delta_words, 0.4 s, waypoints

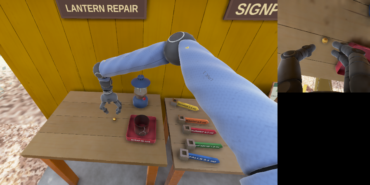R -199 696 638, 1 100 0, 99 -1 13, 51, tips 0 -37 176, 15 36 178, -15 36 178. Camera 801, 0 63 78, 100 0 0

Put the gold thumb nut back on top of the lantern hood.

R down 44 near 1 tipaway 0 open 1t500500500i500500500m500500500
